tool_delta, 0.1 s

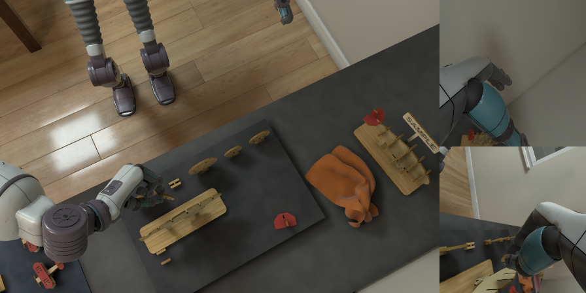R -144 997 184, 57 82 -4, 30 -16 94, 0, tips 21 47 153, 25 67 155, 9 55 79. L 165 627 465, 61 23 -76, -78 0 -63, 119, tips 21 13 152, 30 -130 154, 6 -130 154. Camera 1984, 0 96 29, 100 0 0

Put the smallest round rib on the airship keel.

R497487496511497516500t501508497i501492498m500500500 L500500500500500500500
